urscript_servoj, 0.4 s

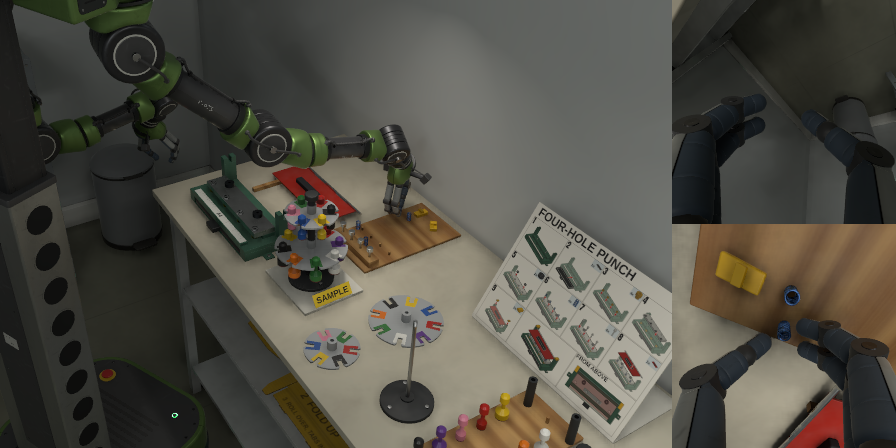R joints 30 40 41 30 -50 131, 673 -512 834, 0 0 -100, -99 -10 0, 22, tips 0 -20 145, 12 19 147, -12 19 147. L joints -17 2 96 -35 -106 -48, 506 167 830, 34 0 -94, -41 90 -15, 32, tips 0 25 145, 12 -24 147, -12 -24 146. Torso joints 675. Base. Camera -893 -1330 2038, 68 44 -58, 56 -83 2
servoj([0.5203, 0.6914, 0.7145, 0.5154, -0.8767, 2.2910]) # right
rq_move(210) # right
set_thumb([0.000, -0.020, 0.145]) # right
set_index([0.012, 0.019, 0.147]) # right
set_middle([-0.012, 0.019, 0.147]) # right
servoj([-0.2998, 0.0296, 1.6747, -0.6124, -1.8509, -0.8365]) # left
rq_move(191) # left
set_thumb([0.000, 0.025, 0.145]) # left
set_index([0.012, -0.024, 0.147]) # left
set_middle([-0.012, -0.024, 0.146]) # left
set_torso([0.675])
set_base([0.000, 0.000, 0.0000])

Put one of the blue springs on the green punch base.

servoj([0.5203, 0.6935, 0.6995, 0.5207, -0.8641, 2.2819]) # right
rq_move(240) # right
set_thumb([0.000, -0.012, 0.145]) # right
set_index([0.012, 0.011, 0.147]) # right
set_middle([-0.012, 0.011, 0.147]) # right
set_index([0.012, -0.023, 0.146]) # left
set_middle([-0.012, -0.025, 0.146]) # left
set_base([0.000, 0.000, 0.0004])
